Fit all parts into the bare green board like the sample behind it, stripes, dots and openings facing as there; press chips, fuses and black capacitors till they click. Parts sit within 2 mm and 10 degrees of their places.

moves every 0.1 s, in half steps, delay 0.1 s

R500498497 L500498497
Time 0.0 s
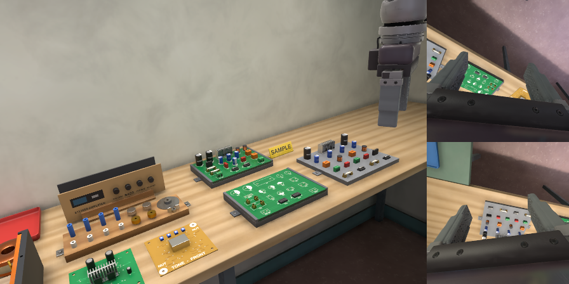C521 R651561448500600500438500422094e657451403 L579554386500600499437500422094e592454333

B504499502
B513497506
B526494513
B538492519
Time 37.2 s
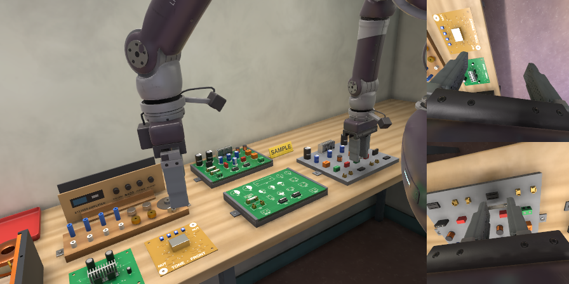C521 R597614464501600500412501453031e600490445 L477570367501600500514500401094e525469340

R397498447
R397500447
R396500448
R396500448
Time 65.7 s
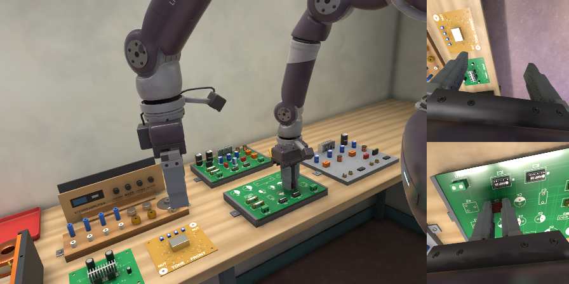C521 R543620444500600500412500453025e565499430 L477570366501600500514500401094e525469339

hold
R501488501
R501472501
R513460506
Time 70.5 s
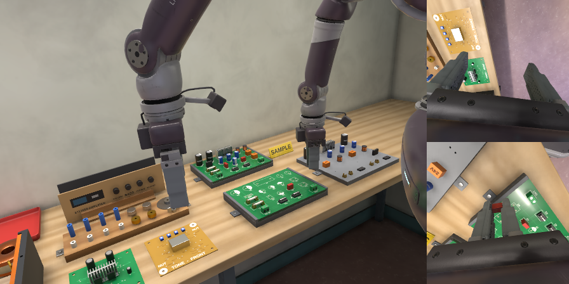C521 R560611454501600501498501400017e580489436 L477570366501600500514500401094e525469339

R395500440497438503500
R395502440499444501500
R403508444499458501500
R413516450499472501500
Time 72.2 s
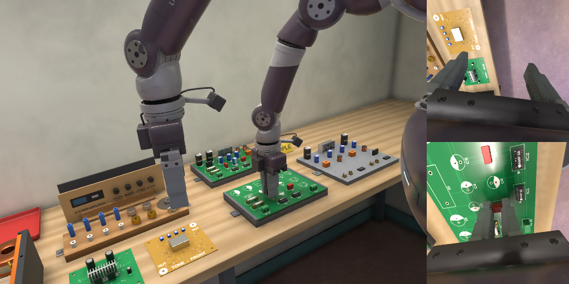C521 R526619435499600500547500412017e558501422 L477570366501600500514500401094e525469339

hold
hold
hold
hold
R501500499500500500510
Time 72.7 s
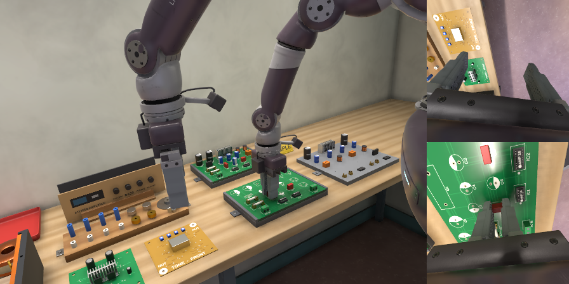C521 R526620435499600500547500412017e558502423 L477570366501600500514500401094e525469339

R501500499500500500507
hold
hold
R504488501
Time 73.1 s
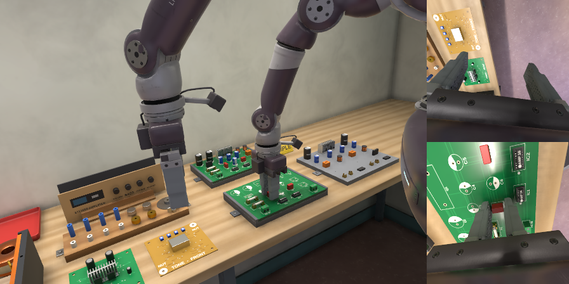C521 R526621435500600500547500412024e557502422 L477570366501600500514500401094e525469339

R506472503
R523464513
R551466527
R578476542500500500493
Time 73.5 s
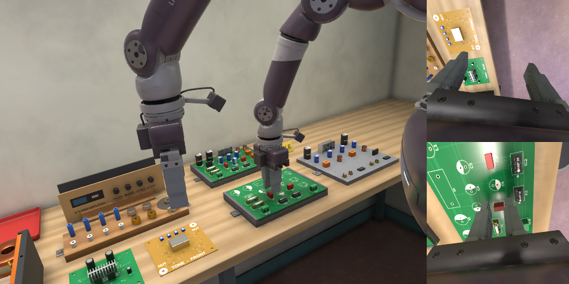C521 R531615438499600500547501412024e562496424 L477570366501600500514500401094e525469339

R597488551
R606496556
R607500557
R606500556
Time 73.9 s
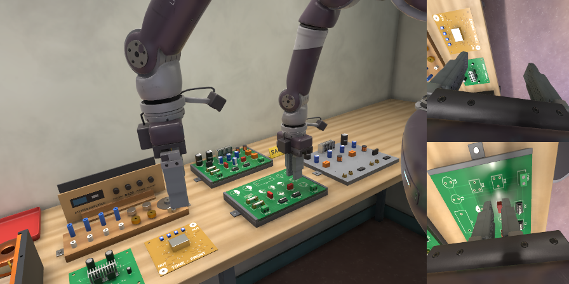C521 R552613449499600500547500412017e573492433 L477570366501600500514500401094e525469339

R605498557
R606498556500500497500
R607500557
R607500557
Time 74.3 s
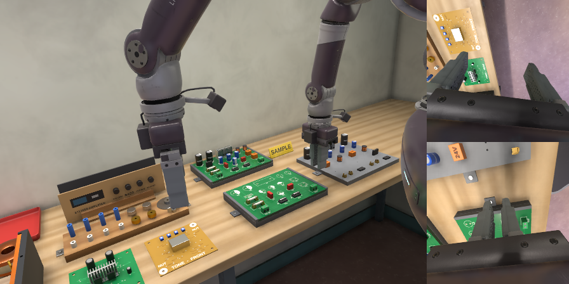C521 R573613461499600499547500412017e587490442 L477570366501600500514500401094e525469339

R607500557
R607498557
R606498556
R606498559
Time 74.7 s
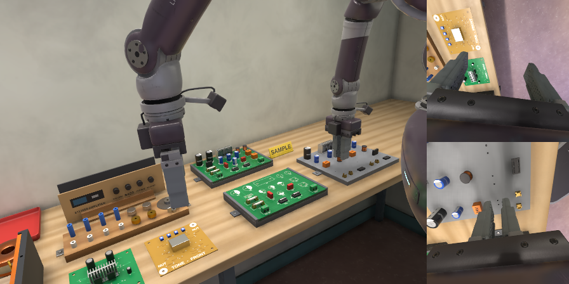C521 R592613472499600499547500412017e598491448 L477570367501600500514500401094e525469339

R607500557
R607502557
R605502557
R594510551
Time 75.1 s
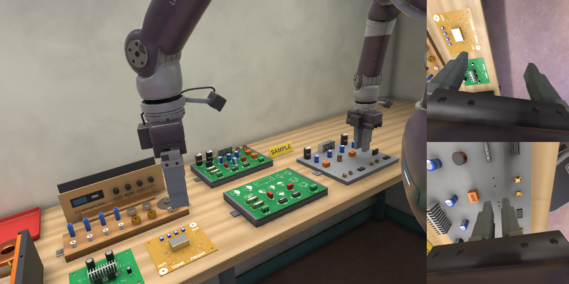C521 R617614485499600499547500412017e617494455 L477570367501600500514500401094e525469339

R577526540
R549536526
R525536512
R509526502
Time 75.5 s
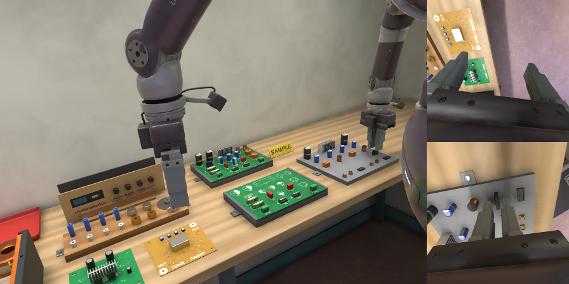C521 R628620491500600499547500412017e624501460 L477570367501600500514500401094e525469339

R501512499
hold
hold
R501498499500500500483
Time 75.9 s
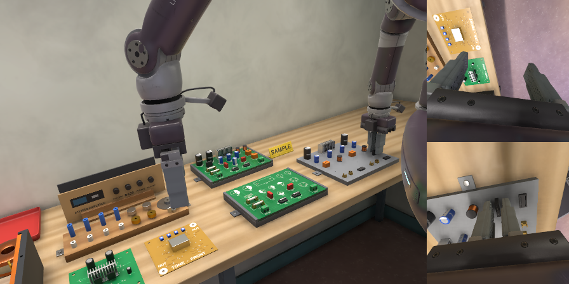C521 R628622491500600500547500412017e624503460 L477570367501600500514500401094e525469339

hold
hold
R500498497
R500496497
R500480497
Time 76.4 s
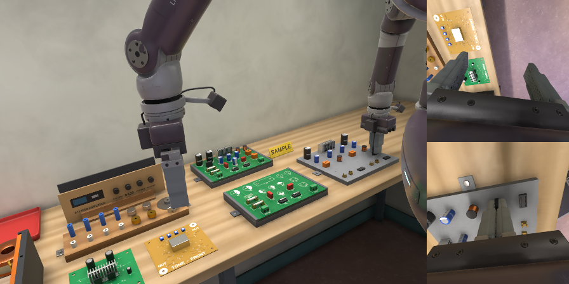C521 R628622491500600500547500412005e624503460 L477570367501600500514500401094e525469339

R496466496
R477464487
R451472474
R422480464
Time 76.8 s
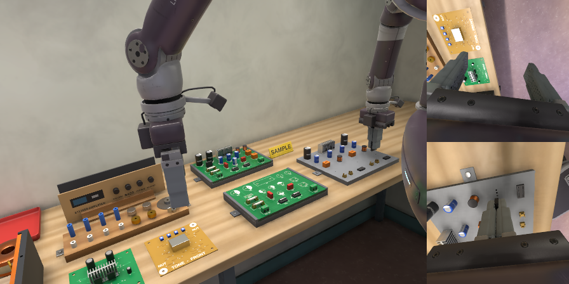C521 R623616489500600500547500412005e621497458 L477570367501600500514500401094e525469339

R405488456
R396494451e432488473 Le499500499
R396498451
R394498450
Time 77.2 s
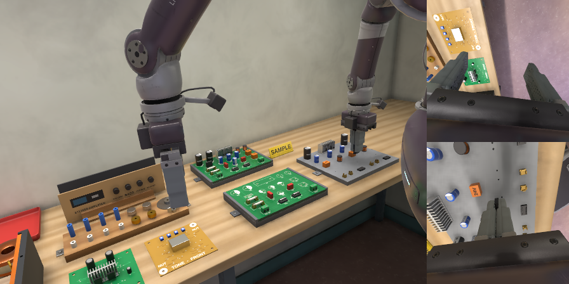C521 R602614480501600500547499412005e607493453 L477570367501600500514500401094e525469340

R396498451
R396498451
R393498451
R394498450
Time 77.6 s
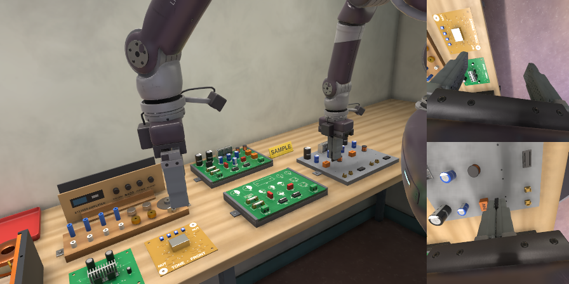C521 R580614471501600500547500412005e592493447 L477570367501600500514500401094e525469339

R394498450
R393498451500500503500
R393500451
R396500451
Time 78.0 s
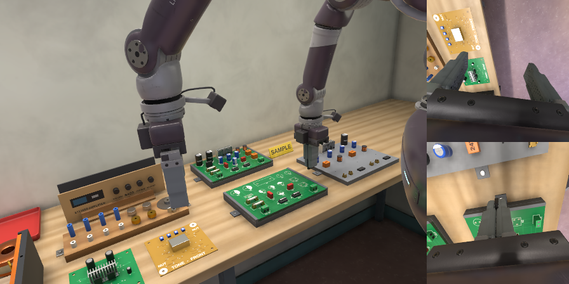C521 R558614461501600500547500412005e577494440 L477570366501600500514500401094e525469339

R393498451
R393498451
R394500452
R394500452
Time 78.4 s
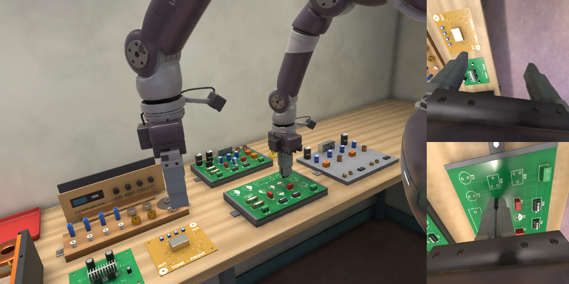C521 R539614452501600500547500412005e568496434 L477570366501600500514500401094e525469339

R396502454
R403504455
R416508461
R442512474
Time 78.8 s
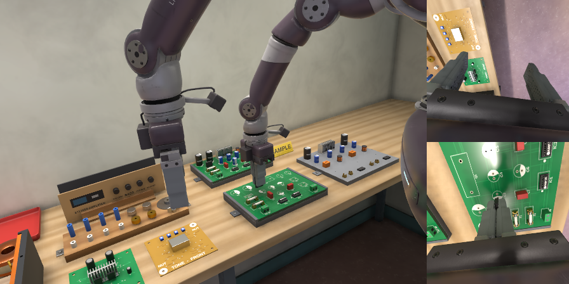C521 R516615442500600500547500412005e555503425 L477570366501600500514500401094e525469339

R465514485
R485508492
hold
hold
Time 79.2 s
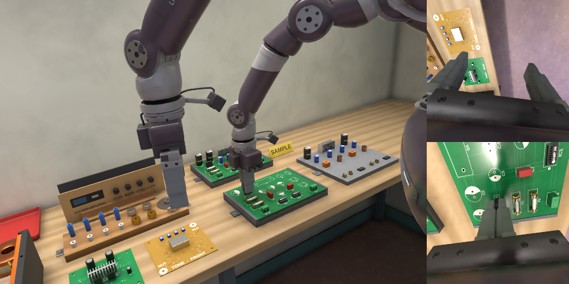C521 R511617440500600500547500412005e553506424 L477570366501600500514500401094e525469339

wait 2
R503502500
R503504500
R503504500
R501502499
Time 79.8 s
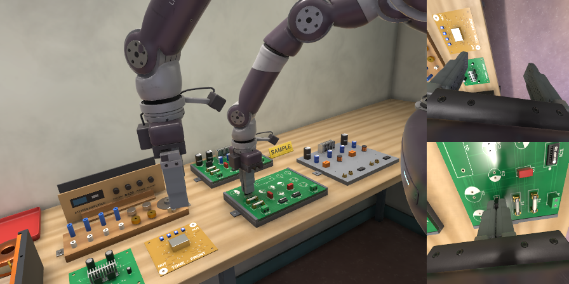C521 R511618440500600500547500412005e553507424 L477570366501600500514500401094e525469339

R501506499
R501508499
hold
hold
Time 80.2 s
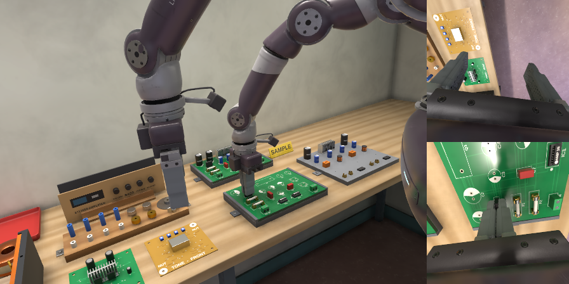C521 R511619440500600500547500412005e552508424 L477570366501600500514500401094e525469339

R501502501500500500510
R501502501500500500508
hold
R501496499
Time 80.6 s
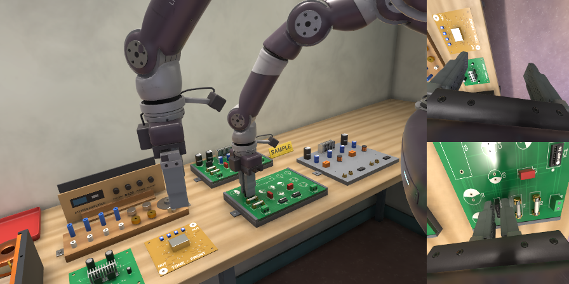C521 R511620440500600500547500412013e552509424 L477570366501600500514500401094e525469339

R501494499
R503482500
R510470504
R530466514
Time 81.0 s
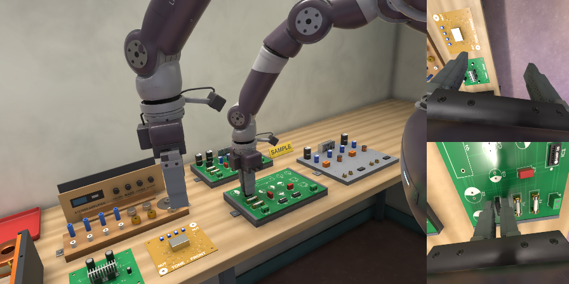C521 R512617441499600500547500412013e553506424 L477570366501600500514500401094e525469339

R555470529500500500514
R577480540
R590488550
R596494552
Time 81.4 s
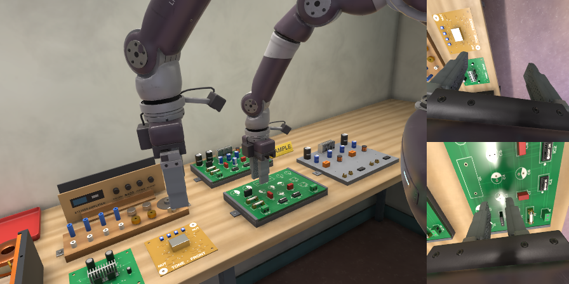C521 R526612448499600500547500412027e561498429 L477570366501600500514500401094e525469339

R597498551
R597498551
R599498552
R599498552
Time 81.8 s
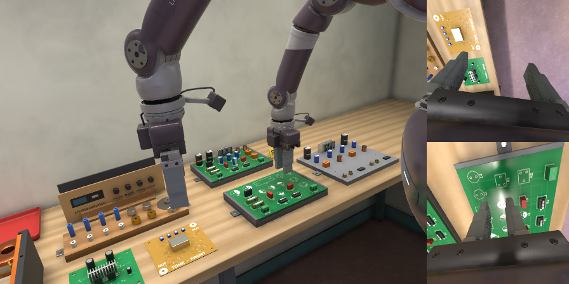C521 R546612459499600500547500412027e572494437 L477570366501600500514500401094e525469339

R597500551
R597500551503500497500
R597502551
R594508551
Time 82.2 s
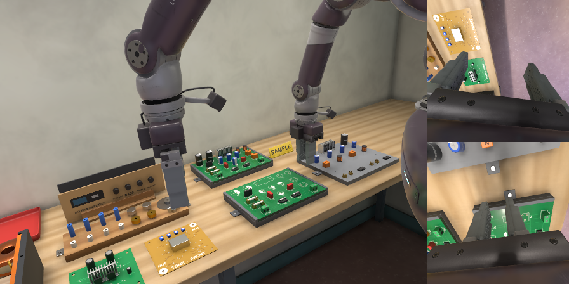C521 R566613470499600500547500412027e584493445 L477570367501600500514500401094e525469339

R589518548
R568530535
R545538522
R523538510
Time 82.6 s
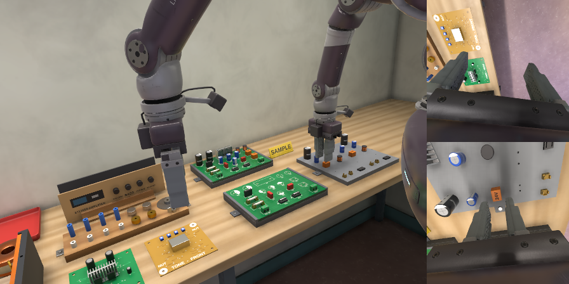C521 R580618478500600500547500412027e592497452 L477570367501600500514500401094e525469339

R510530504
R501516499
hold
hold
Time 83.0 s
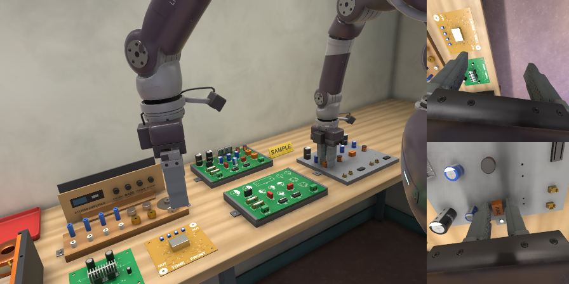C521 R581623478500600500547500412027e592501454 L477570367501600500514500401094e525469339

hold
R501498499500500500473
hold
hold
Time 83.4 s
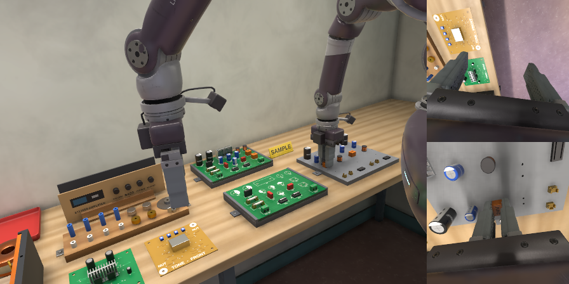C521 R581623478500600500547500412015e592501454 L477570367501600500514500401094e525469339

hold
R501490499
R501474499
R491464492
R472468480
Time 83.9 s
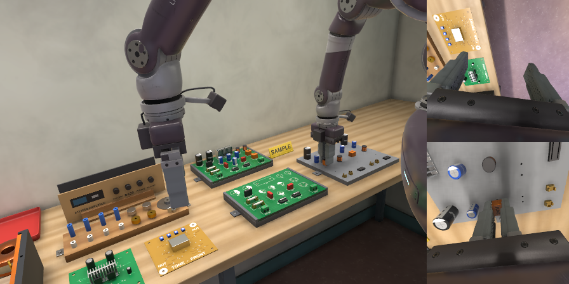C521 R580619478500600501547501412015e592498452 L477570367501600500514500401094e525469339

R449476464
R427484452
R417492443499500501500
R412498439
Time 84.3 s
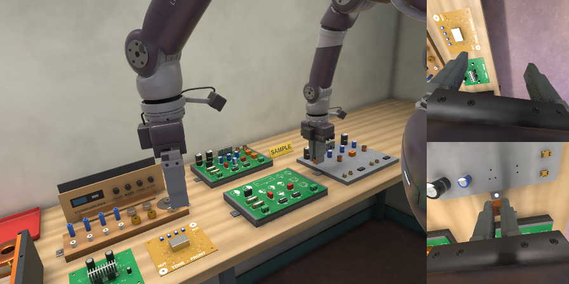C521 R569616471501600501547500412015e586495448 L477570367501600500514500401094e525469339

R415502442e450510457 Le500500500
R424506450
R442508460
R465512473
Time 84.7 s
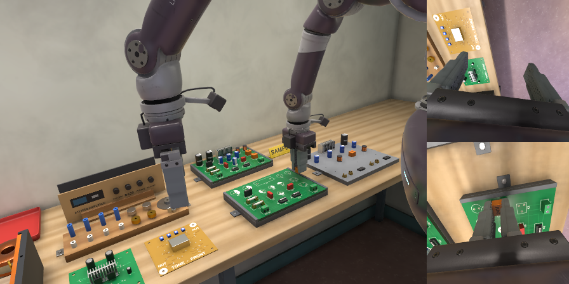C521 R551617459501600500547500412015e573497438 L477570366501600500514500401094e525469339

R482512487
hold
hold
hold
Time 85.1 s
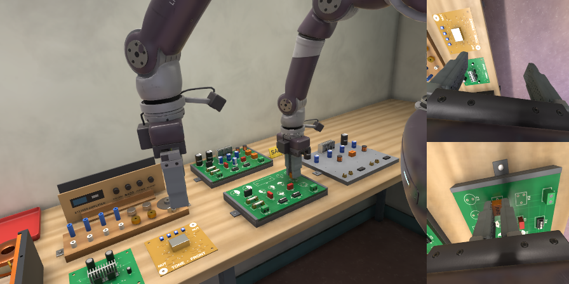C521 R549618458500600500547500412015e571498438 L477570367501600500514500401094e525469339

R501500499
R501502499
R501504499
R501504499
R501506499
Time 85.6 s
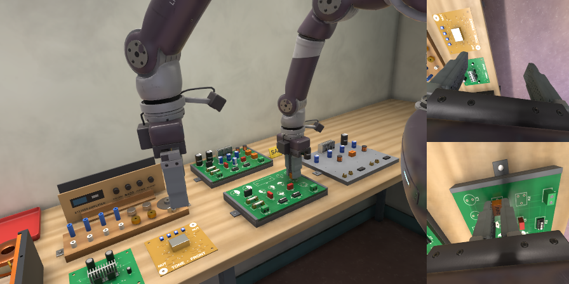C521 R549619458500600500547500412015e571499438 L477570366501600500514500401094e525469339

R501506499
R501504499
hold
hold
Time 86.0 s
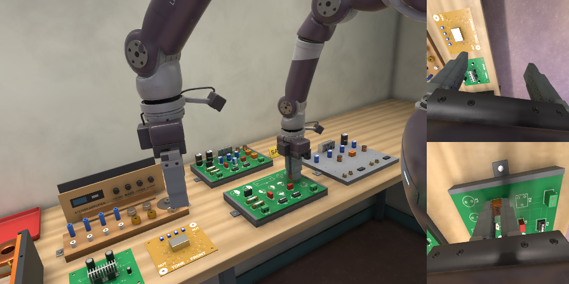C521 R549620458500600500547500412015e571500438 L477570366501600500514500401094e525469339

R501500499500500500510
R501500499500500500508
hold
hold
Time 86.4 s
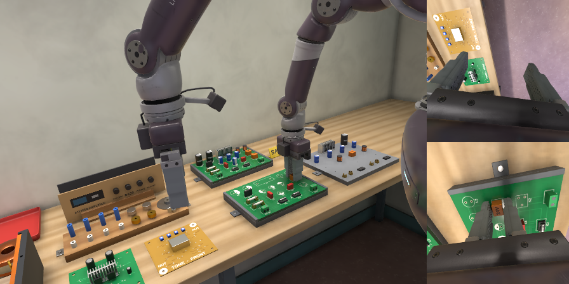C521 R549621458500600500547500412023e571500438 L477570367501600500514500401094e525469339

R501490499
R501474499
R513466506
R536470520
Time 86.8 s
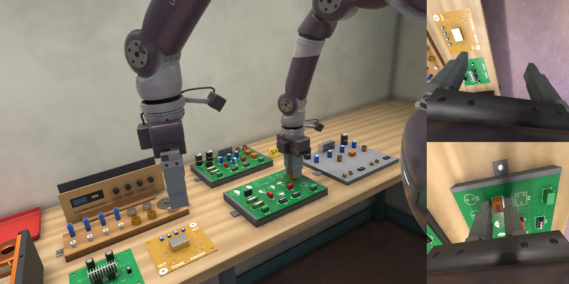C521 R549617458500600500547500412023e571498438 L477570366501600500514500401094e525469339

R561482534500500500504
R581490547
R593496555
R596498555
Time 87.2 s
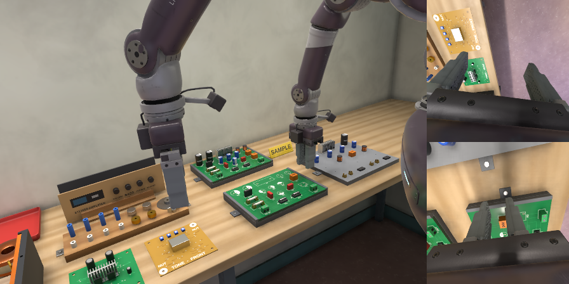C521 R564614467499600500547500412027e583494444 L477570366501600500514500401094e525469339

R599498555
R597498556
R597500556
R596500555
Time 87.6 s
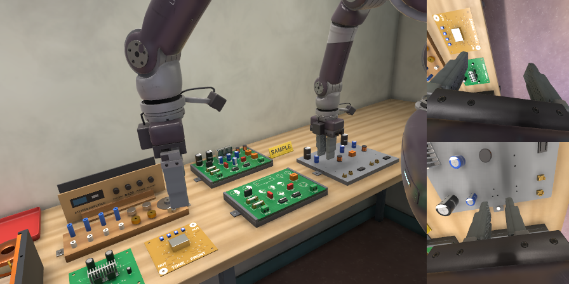C521 R584614479499600500547500412027e596494451 L477570367501600500514500401094e525469339

R596500555
R596502555
R586512548
R567526537
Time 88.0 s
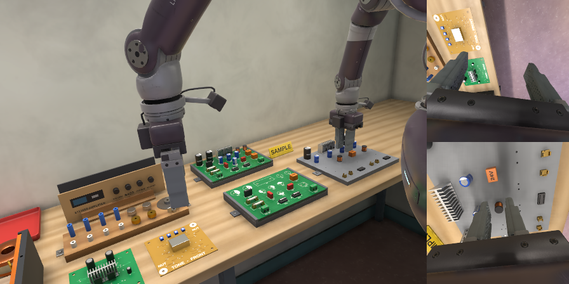C521 R603615490499600500547500412027e608497457 L477570367501600500514500401094e525469339

R544534523
R520534510
R507524501
R501510499
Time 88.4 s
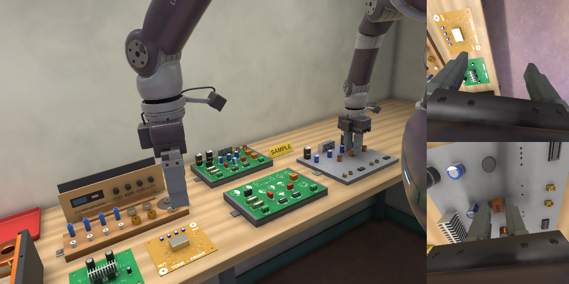C521 R609622494500600500547500412027e612503461 L477570367501600500514500401094e525469339

hold
R500498497
hold
hold
R501498499500502500473
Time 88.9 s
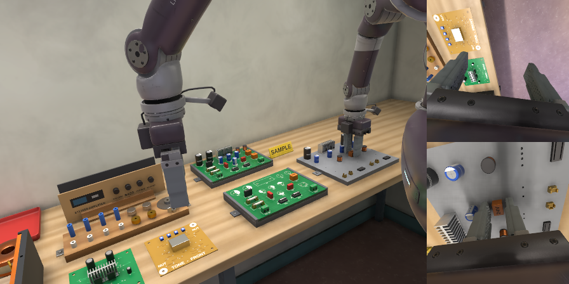C521 R609623493500600500547500412027e612504461 L477570367501600500514500401094e525469339

hold
hold
hold
R500496497
R500490497
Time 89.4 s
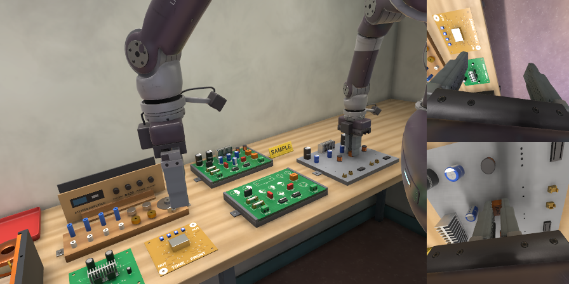C521 R609622494500600500546500411015e612504461 L477570367501600500514500401094e525469339

R500484497
R497474494
R492468490
R482466484500510500500
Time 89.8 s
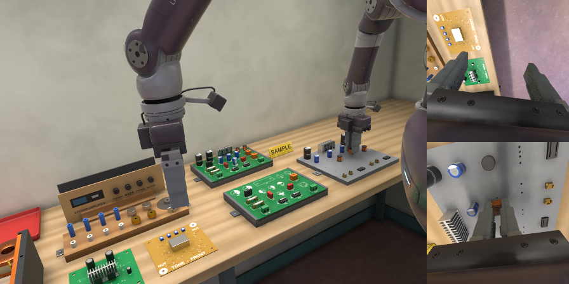C521 R608618493500600501546500411015e611500459 L477570367501600500514500401094e525469339

R473470476499524501500
R465476468499544501500
R457484464500564500500
R453490460500582500500
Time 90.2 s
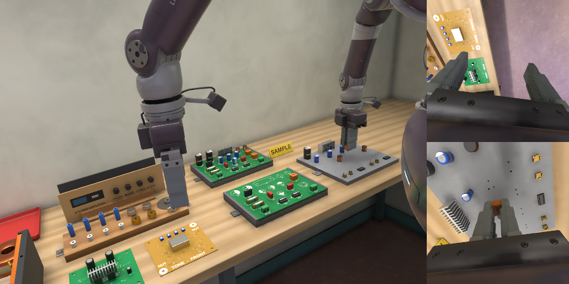C521 R601613487500600500517500402015e606494455 L477570367501600500514500401094e525469340

R453496460500590500500
R453498457499596501500
R451498458501598501500
R451498458501598501500
